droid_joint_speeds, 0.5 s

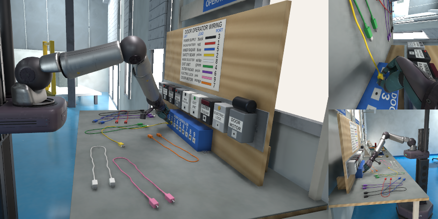R joints 12 73 48 83 -14 -6 -105, 674 288 47, 70 6 -71, -6 100 2, 3, tips 17 33 124, 16 58 126, 7 45 62, -10 43 56, -22 42 51. Torso joints 720. Base. Camera 227 -926 392, 32 92 -21, 95 -31 6

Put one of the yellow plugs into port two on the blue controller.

[0.00, 0.00, 0.00, 0.00, 0.00, 0.00, 0.00, 0.80, -0.005, -0.056, 0.015, -0.008, 0.063, 0.017, 0.000, -0.002, 0.009, 0.000, -0.006, 0.007, 0.001, -0.004, 0.005, 0.000, 0.000, 0.000, 0.002]
